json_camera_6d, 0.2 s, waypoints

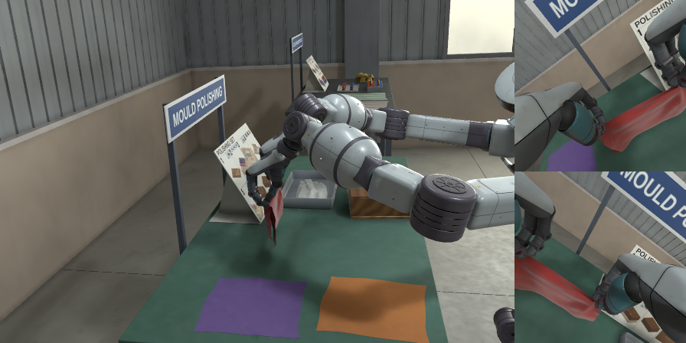R 60 23 1662, 5 95 32, -98 -1 19, 0, tips 18 49 154, 31 60 154, 5 62 155. L 25 87 1483, 5 95 31, 98 1 -19, 0, tips 23 -57 149, 30 -70 152, 7 -54 151. Base. Camera 733, -6 -95 -31
{"right": {"position": [0.060, 0.023, 1.662], "rotation": [-0.182, 0.326, -0.928, -0.982, -0.014, 0.187], "gripper": 0.000, "thumb": [0.018, 0.049, 0.154], "index": [0.031, 0.060, 0.154], "middle": [0.005, 0.062, 0.155]}, "left": {"position": [0.025, 0.087, 1.483], "rotation": [0.187, -0.316, 0.930, 0.981, 0.011, -0.193], "gripper": 0.000, "thumb": [0.023, -0.057, 0.149], "index": [0.030, -0.070, 0.152], "middle": [0.007, -0.054, 0.151]}, "base": [0.000, 0.000, 0.000]}

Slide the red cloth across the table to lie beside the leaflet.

{"right": {"position": [0.076, 0.036, 1.655], "rotation": [-0.197, 0.326, -0.925, -0.979, -0.019, 0.202], "gripper": 0.000, "thumb": [0.024, 0.076, 0.143], "index": [0.029, 0.045, 0.147], "middle": [0.006, 0.052, 0.150]}, "left": {"position": [0.040, 0.101, 1.477], "rotation": [0.199, -0.322, 0.926, 0.978, 0.009, -0.207], "gripper": 0.000, "thumb": [0.023, -0.066, 0.145], "index": [0.030, -0.063, 0.150], "middle": [0.006, -0.053, 0.151]}, "base": [0.000, 0.000, 0.000]}
